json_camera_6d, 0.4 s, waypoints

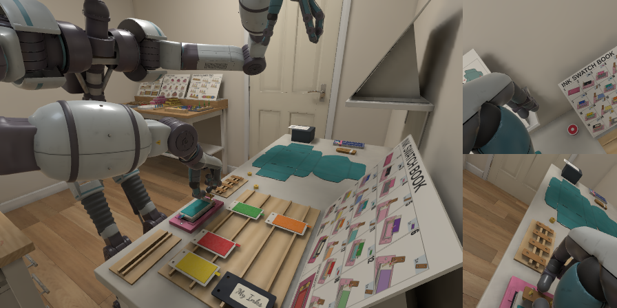R -75 128 699, 2 94 35, 62 -29 73, 3, tips 24 39 134, 27 69 136, 9 56 78. L 166 -338 639, 2 93 36, -84 -18 51, 119, tips 22 14 152, 30 -130 154, 6 -130 154. Base. Camera 412, -2 -93 -36
{"right": {"position": [-0.075, 0.128, 0.699], "rotation": [-0.785, -0.207, 0.584, 0.619, -0.287, 0.731], "gripper": 0.003, "thumb": [0.024, 0.039, 0.134], "index": [0.027, 0.069, 0.136], "middle": [0.009, 0.056, 0.078]}, "left": {"position": [0.166, -0.338, 0.639], "rotation": [-0.539, 0.310, -0.783, -0.842, -0.176, 0.510], "gripper": 0.119, "thumb": [0.022, 0.014, 0.152], "index": [0.030, -0.130, 0.154], "middle": [0.006, -0.130, 0.154]}, "base": [0.000, 0.000, 0.000]}

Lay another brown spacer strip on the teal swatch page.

{"right": {"position": [-0.074, 0.139, 0.704], "rotation": [-0.790, -0.207, 0.577, 0.613, -0.278, 0.740], "gripper": 0.000, "thumb": [0.025, 0.046, 0.131], "index": [0.028, 0.064, 0.133], "middle": [0.009, 0.056, 0.078]}, "left": {"position": [0.166, -0.338, 0.639], "rotation": [-0.539, 0.310, -0.783, -0.842, -0.176, 0.510], "gripper": 0.119, "thumb": [0.022, 0.014, 0.152], "index": [0.030, -0.130, 0.154], "middle": [0.006, -0.130, 0.154]}, "base": [0.000, 0.000, 0.000]}
